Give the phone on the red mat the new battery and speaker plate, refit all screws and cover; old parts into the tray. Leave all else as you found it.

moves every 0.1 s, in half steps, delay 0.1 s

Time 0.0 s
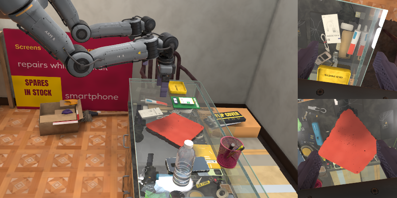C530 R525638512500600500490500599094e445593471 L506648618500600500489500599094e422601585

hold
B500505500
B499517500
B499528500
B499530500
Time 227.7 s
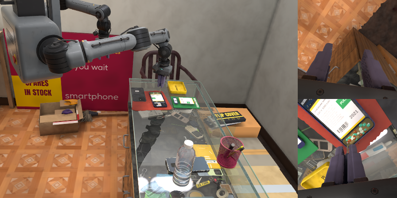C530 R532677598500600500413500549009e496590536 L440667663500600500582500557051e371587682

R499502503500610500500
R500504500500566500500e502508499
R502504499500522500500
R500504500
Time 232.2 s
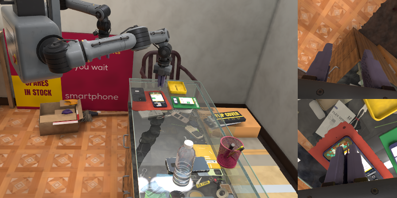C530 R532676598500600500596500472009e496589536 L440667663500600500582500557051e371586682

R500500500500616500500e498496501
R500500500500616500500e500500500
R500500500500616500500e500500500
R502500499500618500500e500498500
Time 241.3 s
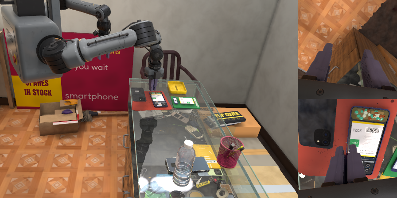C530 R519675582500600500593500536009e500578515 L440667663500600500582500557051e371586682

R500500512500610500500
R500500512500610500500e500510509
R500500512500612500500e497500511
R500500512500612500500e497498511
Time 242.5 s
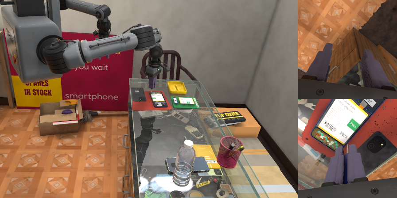C530 R519675589500600500450500414009e500583522 L440667663500600500582500557051e371587682

R500500512500612500500e496498509
R500500512500612500500e497502511
R498500513500612500500e497502511
R500500512500612500500e497502511
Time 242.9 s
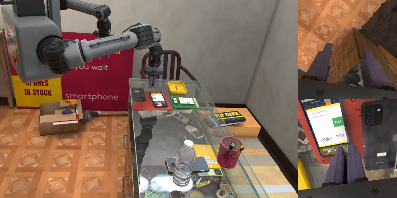C530 R519675592500600500400500493009e499583524 L440667663500600500582500557051e371587682

R500500509500610500500e496498509
R499500510500610500500e499508507
R499502510500606500500e503518505
R499504507500596500500
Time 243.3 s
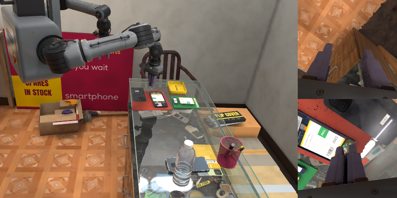C530 R519675594500600500429500570009e499584526 L440667663500600500582500557051e371586682

R499508507499560498500
R499514503500524500500
R499512503500508500500
R500508500500502500500
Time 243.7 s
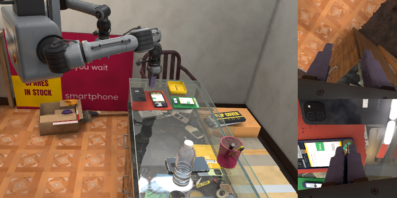C530 R519676595500600500469500595009e499588527 L440667663500600500582500557051e371586682

R500506500
R500506500
R500504500
hold
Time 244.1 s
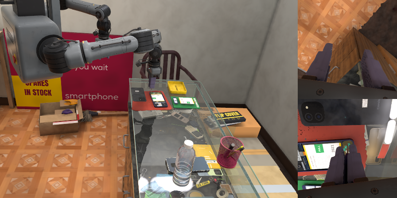C530 R519678595500600500470500595009e499589528 L440667663500600500582500557051e371586682

hold
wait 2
R502504499500478500500
R502504499500452500500
R502504499500430500500e496484500
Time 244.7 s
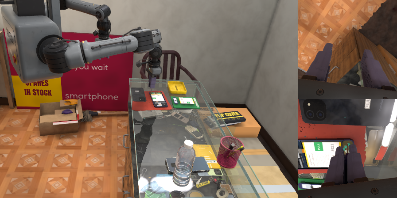C530 R519678595499600500464500593009e499589528 L440667663500600500582500557051e371586682

R501504497500414500500
R501504497500398500500
R501504497500386500500e491472508
R500504500499382498500
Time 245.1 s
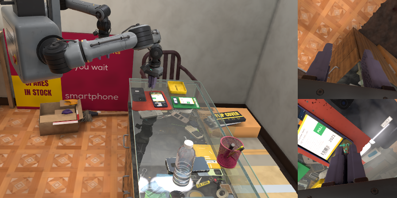C530 R519678595499600500416499554009e498585528 L440667663500600500582500557051e371587682

R500504500499382498500
R500504500500382500500e487472510
R500504500500380500500
R499504498500380500500e494488506
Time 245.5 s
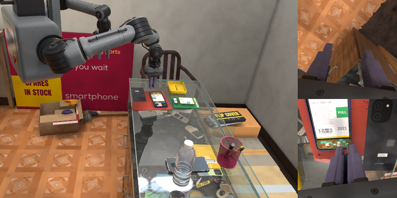C530 R519678595500600500409500458009e496578530 L440667663500600500582500557051e371587682

R499504498500382500500e500500500
R499504498500382500500e502504499
R500504500498380501500e501506502
R500504500498382501500e499502503
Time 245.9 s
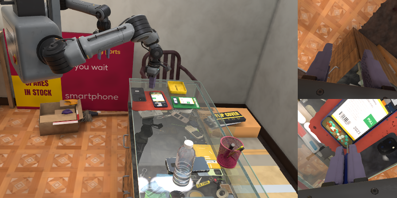C530 R519678596500600500477500403009e495577531 L440667663500600500582500557051e371587682

R499504498500382500500e500500500
R499504498500380500500e502504499
R499504498500380500500e502504499
R499504498500382500500e502504499
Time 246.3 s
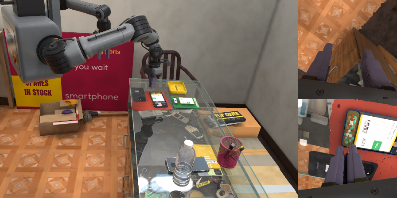C530 R519678596500600500562500422009e495577531 L440667663500600500582500557051e371587682

R499504498500382500500e501502502
R499504498498382501500e499500503
R499504498498382501500e499500503
R499504498500392500500e505512497
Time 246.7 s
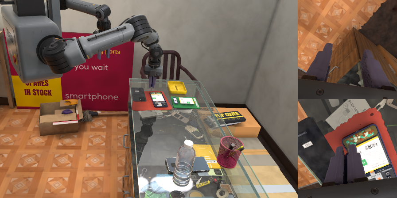C530 R519678596500600500600500499009e495577531 L440667663500600500582500557051e371586682

R499504498500408500500e509520492
R499504498500446500500
R499504498500480500500
hold
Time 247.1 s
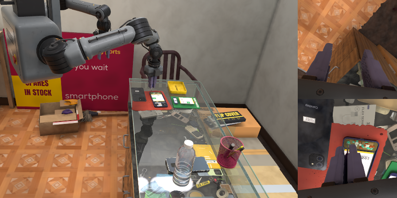C530 R519678596500600500586500551009e496579530 L440667663500600500582500557051e371587682

hold
hold
hold
hold
R499498498
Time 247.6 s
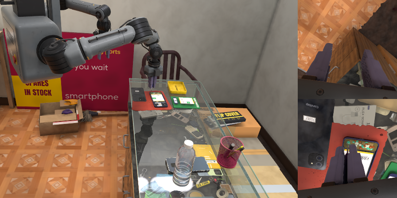C530 R519678596500600500586500551009e496579530 L440667663500600500582500557051e371587682

R499492498500508500500
R500492500500550500500
R503496501500594500500
R501500502500614500500
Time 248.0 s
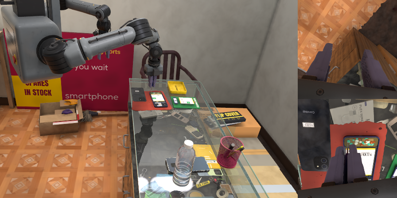C530 R519676596500600500596500527009e496579530 L440667663500600500582500557051e371587682

R502500499500616500500
R502500499500616500500e507520496
R500500500500616500500e503510501
R500500500500616500500e500500500
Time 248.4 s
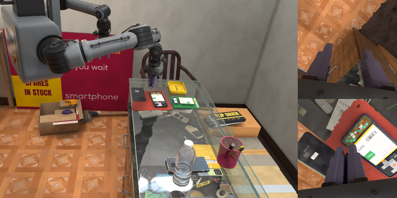C530 R519676596500600500581500442009e498585528 L440667663500600500582500557051e371587682

R500500500500616500500
R500500500500616500500e500500500
R501500497500618500500e499498503
R499500498500618500500e500500500
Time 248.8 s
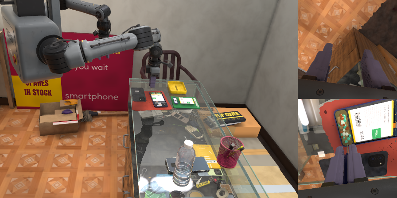C530 R519677596500600500505500400009e499586528 L440667663500600500582500557051e371587682

R499500498500618500500e498494501
R500500500500616500500
R500500500500616500500e501504502
R499500498500618500500e499498503
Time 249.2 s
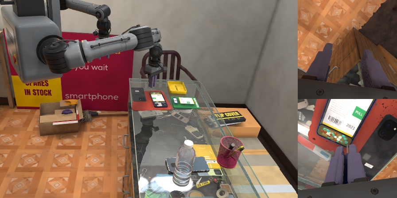C530 R519677595500600500425500434009e499586528 L440667663500600500582500557051e371587682

R500498500500616500500e500498500
R500500500500618500500e500500500
R500502500500618500500e500502500
R497502499500616500500e500500500
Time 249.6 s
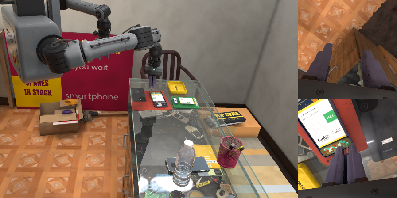C530 R519676595500600500400500507009e499586528 L440667663500600500582500557051e371586682

R497502499500618500500
R500502500500616500500e502506499
R500504500500608500500
R499500503500566500500e500502500
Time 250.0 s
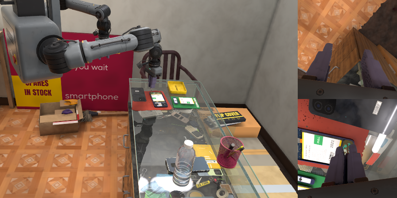C530 R519677595500600500452500588009e499587528 L440667663500600500582500557051e371587682

R500504500500522500500
R500506500
R500506500500496500500
R500504500500478500500
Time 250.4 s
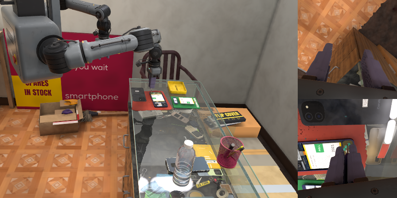C530 R519678595500600500470500595009e499588528 L440667663500600500582500557051e371587682

R500504500500456500500
R499504498500432500500
R501504497500414500500
R501504497500398500500
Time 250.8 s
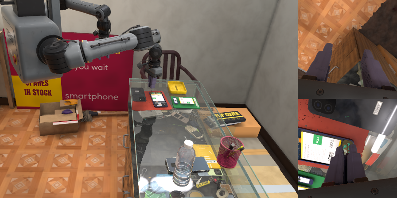C530 R519678595500600500435500576009e499586528 L440667663500600500582500557051e371587682

R502504499500386500500
R500504500500382500500e490474510
R500504500500380500500
R500504500499380498500
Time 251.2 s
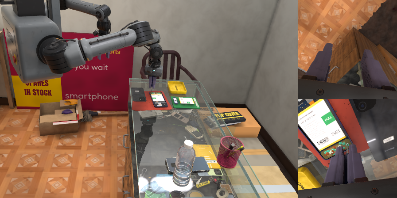C530 R519678595499600500400499501009e497582529 L440667663500600500582500557051e371586682

R500504500499382498500
R500504500500382500500
R499504498500382500500e497494502
R499504498500382500500e502506499
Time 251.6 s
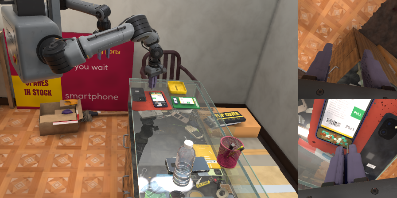C530 R519678595500600500437500422009e495576531 L440667663500600500582500557051e371586682

R499504498498382501500e501506502
R499504498498382501500e499502503
R498504501500382500500e501502502
R497504499500382500500e502504499
